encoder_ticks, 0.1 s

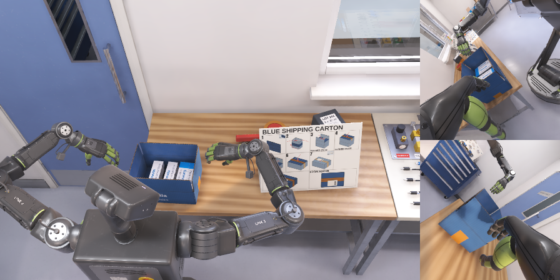R joints 47 59 -46 91 122 -63 -83, 489 -221 992, 26 36 -90, -3 93 37, 49, tips 15 15 124, 21 78 125, 4 79 125, -13 79 122, -28 82 109. L joints 102 63 -105 97 129 -68 -67, 440 248 1038, 0 0 -100, 3 100 0, 96, tips 15 12 123, 21 -106 124, 4 -106 126, -13 -107 122, -28 -105 102. Torso joints 469. Base. Camera -436 -344 2331, 61 9 -79, 6 -100 -7
2579,2720,1522,3081,3441,1332,1099,49,15,15,124,21,78,125,4,79,125,-13,79,122,-28,82,109,3213,2766,853,3149,3512,1274,1283,96,15,12,123,21,-106,124,4,-106,126,-13,-107,122,-28,-105,102,469,0,0,2048

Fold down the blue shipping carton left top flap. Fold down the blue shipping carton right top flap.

2581,2721,1521,3083,3439,1332,1102,49,15,14,124,21,78,125,4,79,125,-13,80,122,-29,81,109,3213,2766,853,3149,3512,1274,1283,96,15,12,123,21,-105,124,4,-105,126,-13,-107,121,-28,-104,103,469,0,0,2048
